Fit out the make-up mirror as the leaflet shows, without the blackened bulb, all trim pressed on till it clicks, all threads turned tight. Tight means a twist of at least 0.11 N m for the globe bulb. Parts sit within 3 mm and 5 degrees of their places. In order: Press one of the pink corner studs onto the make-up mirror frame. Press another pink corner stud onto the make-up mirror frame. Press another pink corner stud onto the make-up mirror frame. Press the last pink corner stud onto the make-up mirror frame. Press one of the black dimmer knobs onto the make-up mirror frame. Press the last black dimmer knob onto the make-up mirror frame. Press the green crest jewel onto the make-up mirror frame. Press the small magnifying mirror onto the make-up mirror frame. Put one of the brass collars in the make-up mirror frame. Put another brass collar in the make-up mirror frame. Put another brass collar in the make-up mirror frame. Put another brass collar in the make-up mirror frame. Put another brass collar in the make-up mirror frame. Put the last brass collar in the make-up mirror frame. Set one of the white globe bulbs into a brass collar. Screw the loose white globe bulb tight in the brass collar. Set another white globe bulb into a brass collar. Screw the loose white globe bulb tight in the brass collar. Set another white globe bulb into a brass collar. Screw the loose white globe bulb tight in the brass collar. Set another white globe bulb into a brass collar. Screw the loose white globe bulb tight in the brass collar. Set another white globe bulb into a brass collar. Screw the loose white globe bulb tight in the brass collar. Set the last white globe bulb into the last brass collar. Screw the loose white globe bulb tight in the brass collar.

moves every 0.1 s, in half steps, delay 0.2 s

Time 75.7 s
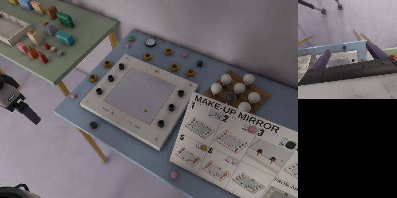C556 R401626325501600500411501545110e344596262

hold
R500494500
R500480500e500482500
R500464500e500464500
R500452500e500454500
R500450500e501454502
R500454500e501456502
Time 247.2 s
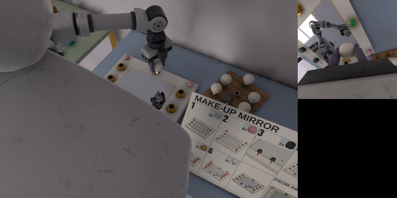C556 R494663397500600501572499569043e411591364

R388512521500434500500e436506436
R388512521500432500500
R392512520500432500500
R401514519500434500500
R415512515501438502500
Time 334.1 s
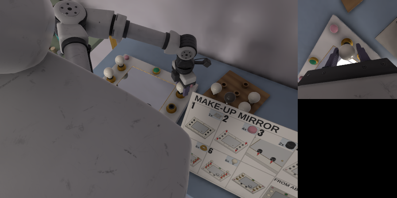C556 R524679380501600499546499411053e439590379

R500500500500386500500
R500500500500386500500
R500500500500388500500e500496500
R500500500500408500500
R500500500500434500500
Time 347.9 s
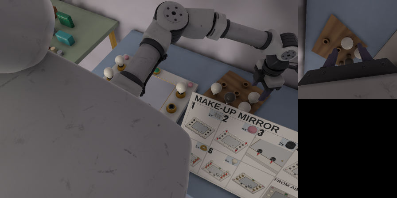C556 R596673369500600499510499401061e509591372

R500540500
R502548499
R500546500
R500536500
R501524502
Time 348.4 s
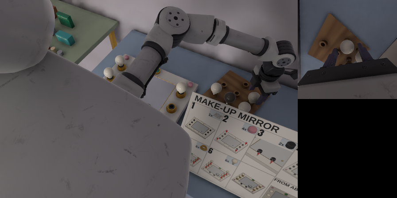C556 R596683369500600499510499401061e511596372

R500516500
hold
hold
R500500500
hold
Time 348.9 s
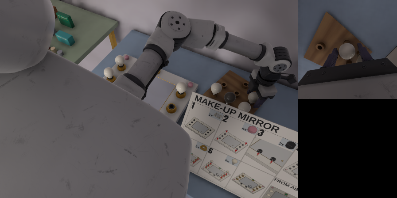C556 R596687369500600499510499401061e511598372

R500500500500500500479
hold
hold
hold
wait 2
R500498500500500500496
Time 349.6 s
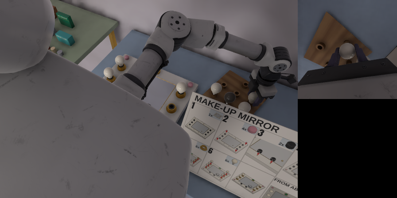C556 R596687369500600499510499401044e511598372

R500488500
R500474500
R500454500
R500438500
R500422500
R499418498
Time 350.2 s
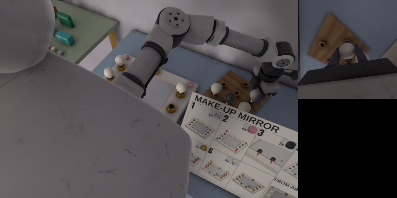C556 R597678369501600500510500401044e510593372

R500430500
R500448500
R500466500
R500480500
R500492500
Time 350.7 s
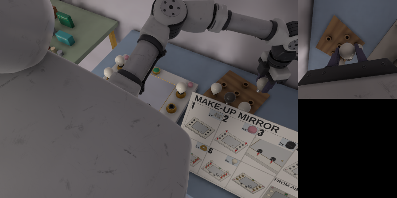C556 R597662369501600500510499401044e508586372

hold
R500500500
hold
B499501500
B492506500
B480514500
B468523501
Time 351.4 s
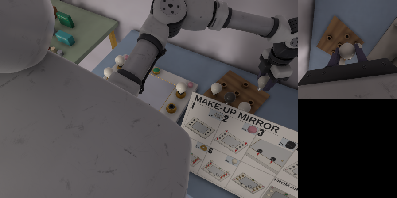C556 R596660369500600499510499401044e507585371

B461527501
B463526501
B472520501
B486510501
hold
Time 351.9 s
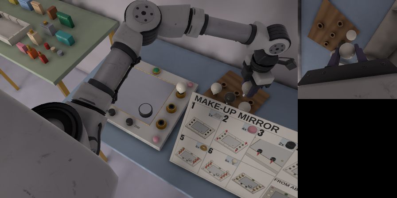C556 R578660362501600500511499401044e490585364

hold
hold
hold
hold
hold
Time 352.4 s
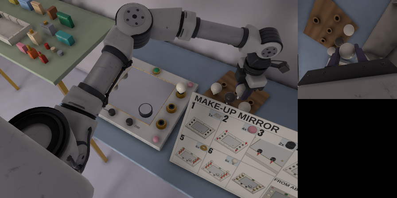C556 R575661361500600499511499401044e486585363

hold
hold
R493498511
R484498524500502500500
R471496541500508500500
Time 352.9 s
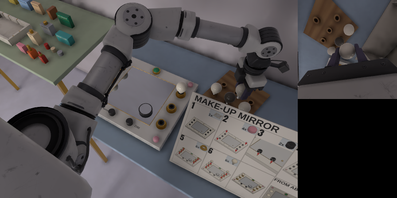C556 R574660361500600499511499401044e485585363

R462494556500514500500
R449492574500518500500
R440490582500520500500
R433490586500520500500
R429490584501520502500
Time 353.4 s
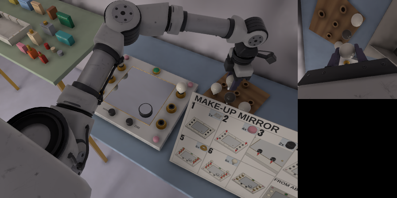C556 R564659375501600499500499400044e474584368

R423490581501520502500
R419490574500520500500
R411488565500520500500
R405488552501518502500
R397490528501518502500
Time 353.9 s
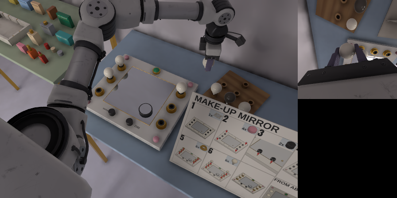C556 R547656394501600499483500401044e460584371

R396490499500520500500
R402492467498520501500
R413498439498520501500e406500485
R430504417499520503500e413512485
R442510406499520503500e427508484
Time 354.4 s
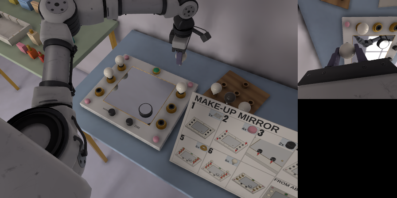C556 R520654398501600500466500406044e435580371

R453520402498518501500
R461534399498518501500
R468540400498520501500
R471542400498520501500
R476538404498520501500
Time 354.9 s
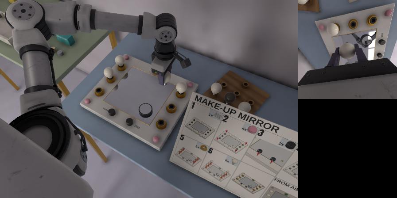C556 R505659371500600500448500415044e416582367

R479534412498518501500
R485526430500516500500
R490520445499514498500
R495512465497510499500
R497506480498506501500
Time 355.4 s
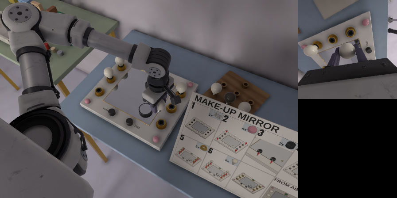C556 R499667349500600500434500425044e415583367

R497502492
hold
R500500500
hold
hold
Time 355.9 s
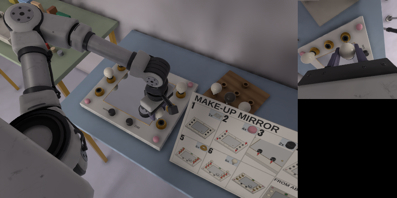C556 R499669345499600499432499427044e416583367

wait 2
R503504498
R508508497
R511512495
R511516495
R509516495
R505514497
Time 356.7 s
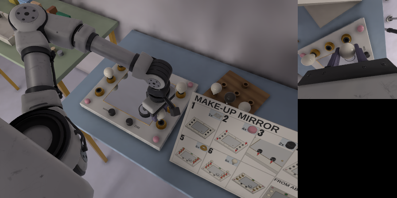C556 R501671344499600499432499427044e419585369

R502512499
R500508500
R500504500
hold
hold
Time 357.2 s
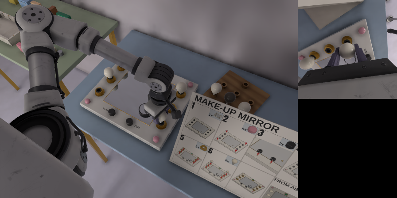C556 R501674344499600499432499427044e420586369

hold
R500502500
R500506500
R500508500
R500508500
R500508500
R500510500
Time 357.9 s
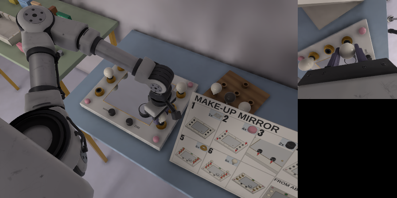C556 R501675344499600499432499427044e420587370

R500510500
R501508502
R501506502
R500500500
hold
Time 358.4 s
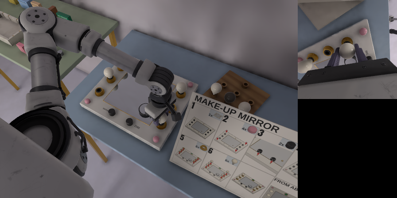C556 R502677344499600499432499427044e421588370

hold
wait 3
R500500500502504499500
R500500500502520499500
R500500500502542499500
R500500500502572499500
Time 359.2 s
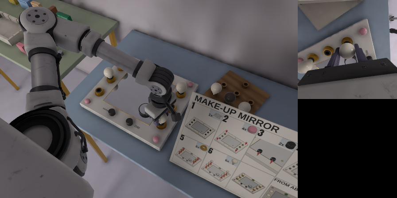C556 R502677344499600499427499431044e421588370

R500500500500598500500
R499500498500612500500
R499500498500614500500
R499500498500614500500
R499500498500614500500
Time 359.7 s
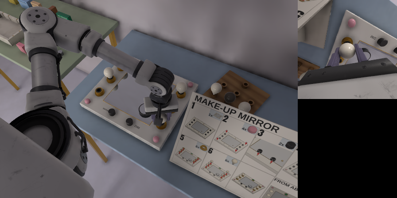C556 R502677344500600500400500510044e421588370

R498500497501614502500
R496500498501614502500
R496502498501614502500
R497502499501610502500
R497502499501588502500
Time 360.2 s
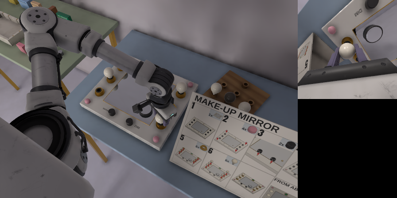C556 R502678344500600500458500591044e421588370

R496502500501562502500
R496500500501532502500
hold
hold
R500500500500500500500
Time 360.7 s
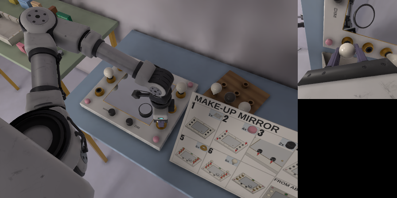C556 R502678344501600500506500600044e421588370

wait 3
R497500499501498502510
R496500500501494502500
R496500500501484502500
R496500500501470502500
R500500500500448500500
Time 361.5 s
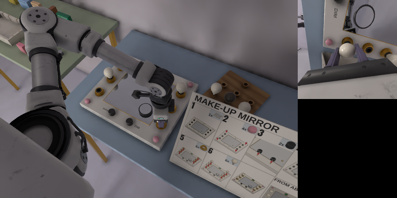C556 R502678344500600501501499600054e421588370

R501502502500428500500
R500500500500408500500
R500500500499394498500
R500500500499388498500
R500500500500386500500
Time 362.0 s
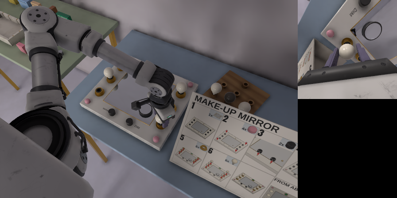C556 R501678344499600500436499577054e422588370

R500500500500386500500
R500500500500386500500
R500500500499386498500
R500500500499390498500
R500500500500416500500
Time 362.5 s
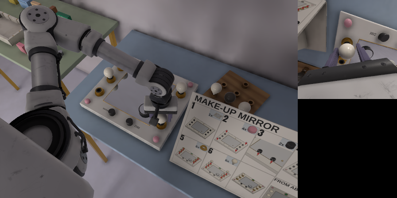C556 R501678344499600499401499484054e422587370

R502500499500448500500
R502500499500476500500
hold
hold
R500500500500502500487
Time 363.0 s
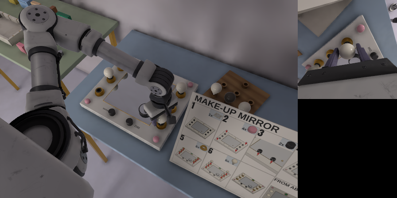C556 R502678344499600499418499443054e422587370

R500500500500504500500
R500500500500516500500
R500500500500530500500
R500500500500552500500
R500500500500572500500
R500500500500592500496
